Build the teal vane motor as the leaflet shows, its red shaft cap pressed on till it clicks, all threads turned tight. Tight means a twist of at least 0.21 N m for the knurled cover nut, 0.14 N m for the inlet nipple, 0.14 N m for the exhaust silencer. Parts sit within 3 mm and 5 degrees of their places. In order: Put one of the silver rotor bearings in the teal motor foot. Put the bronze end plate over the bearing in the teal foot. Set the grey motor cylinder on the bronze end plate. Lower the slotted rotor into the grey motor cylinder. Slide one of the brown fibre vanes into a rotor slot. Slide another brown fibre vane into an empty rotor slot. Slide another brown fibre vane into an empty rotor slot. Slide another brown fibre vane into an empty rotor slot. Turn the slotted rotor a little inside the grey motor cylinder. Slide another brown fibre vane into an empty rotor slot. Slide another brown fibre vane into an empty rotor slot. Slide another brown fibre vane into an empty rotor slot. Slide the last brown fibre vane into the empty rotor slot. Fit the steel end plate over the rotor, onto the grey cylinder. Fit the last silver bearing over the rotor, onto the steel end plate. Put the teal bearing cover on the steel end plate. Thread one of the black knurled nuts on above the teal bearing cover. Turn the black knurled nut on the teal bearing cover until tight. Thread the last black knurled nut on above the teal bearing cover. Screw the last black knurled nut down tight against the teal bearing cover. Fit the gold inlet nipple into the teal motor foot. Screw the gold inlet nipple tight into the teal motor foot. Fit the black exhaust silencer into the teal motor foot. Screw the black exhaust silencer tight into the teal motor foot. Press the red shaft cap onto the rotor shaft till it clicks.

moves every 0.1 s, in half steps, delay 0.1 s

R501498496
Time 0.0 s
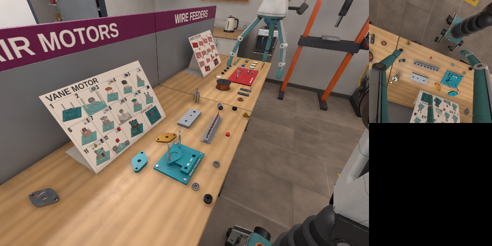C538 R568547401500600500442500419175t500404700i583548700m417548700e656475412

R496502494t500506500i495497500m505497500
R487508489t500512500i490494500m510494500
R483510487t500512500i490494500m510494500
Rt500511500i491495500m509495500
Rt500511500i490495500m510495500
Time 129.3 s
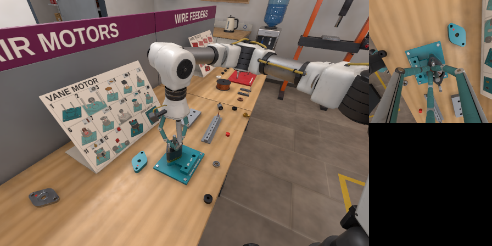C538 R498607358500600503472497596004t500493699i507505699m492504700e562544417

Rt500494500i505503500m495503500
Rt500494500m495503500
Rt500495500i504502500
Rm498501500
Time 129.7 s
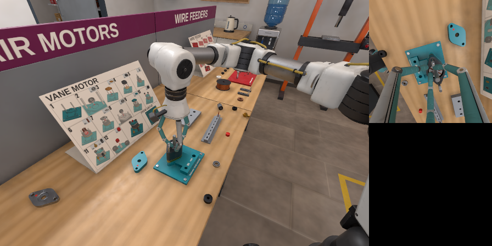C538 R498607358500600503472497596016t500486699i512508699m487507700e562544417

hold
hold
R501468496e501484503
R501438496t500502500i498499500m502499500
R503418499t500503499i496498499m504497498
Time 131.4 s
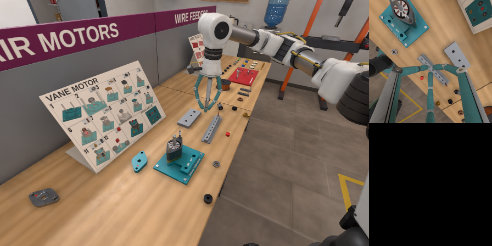C538 R529593403500600501514499599014t500487700i511507699m488506699e608541432

R594538630500538500500e631506488
R589546620500532500500
R580554605500526500500
R562556579501520498500
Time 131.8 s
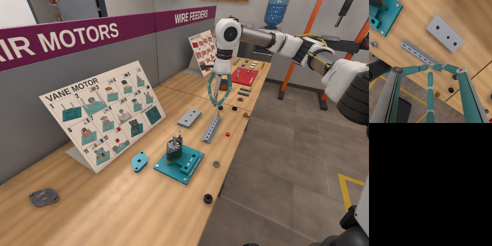C538 R544599423500600500534500594014t500487700i511507699m488506699e629541431

R541552554500514500500
R524536528
hold
R506506502
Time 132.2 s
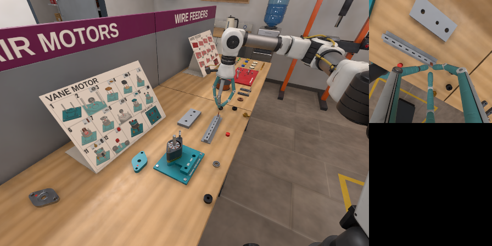C538 R550607432500600500541500591014t500487700i511507699m488506699e639541429

hold
hold
hold
R501506496500502500500
R500518496
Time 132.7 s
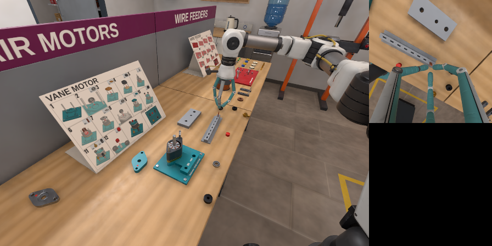C538 R550608433500600500541500591014t500487700i511507699m488506699e640541429

R500528496
R500532496500502500500
R501534496
R503534497
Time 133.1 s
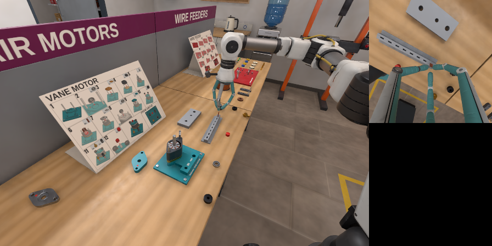C538 R550612433500600500542500591014t500487700i511507699m488506699e639541429

R503530499
R503522499502500501500t500503500i498499500m502499500
R501514498t500505500i496498500m504498500
Rt500505500i496498500m504498500
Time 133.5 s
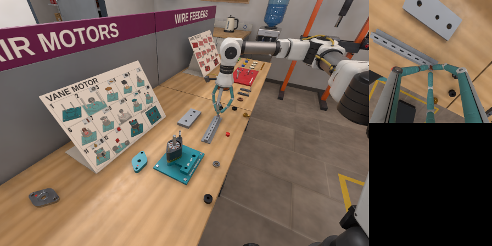C538 R550617433500600500542500591013t500487700i511507699m489506699e639541429

R501502496t500505500i496498500m504498500
Rt500505500i496497500m504498500
Rt500505500i496497500m504498500
Rt500503499i497498499m503498499
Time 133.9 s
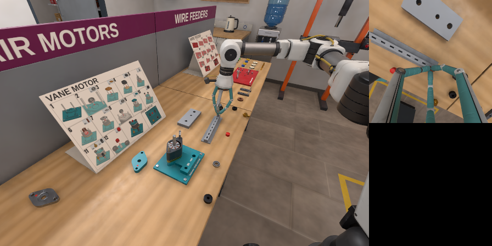C538 R550618432500600500542500591002t500494700i507504700m493504700e639541429

Rt500505497i493496496m507496496
Rt500505497
Rm507496497
hold
